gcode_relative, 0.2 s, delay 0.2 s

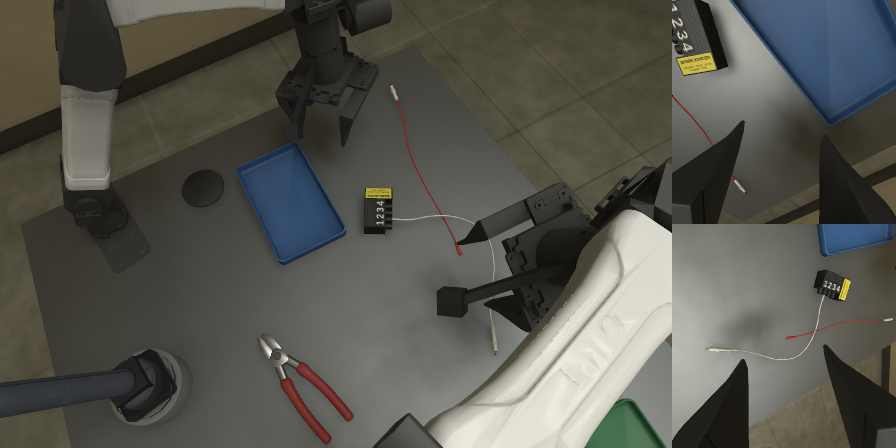R 409 -180 929, 3 43 -90, 20 88 43, 75. L 416 146 852, 2 -5 -100, -47 88 -5, 75. Camera 203 -236 1432, 21 38 -90, 79 -61 -7

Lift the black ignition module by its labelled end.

T1 G91 G1 X0.1 Y0.4 Z0.2
T2 G91 G1 X4.9 Y-39.8 Z-6.8 A-1.0 B1.0 C7.2 S75.0
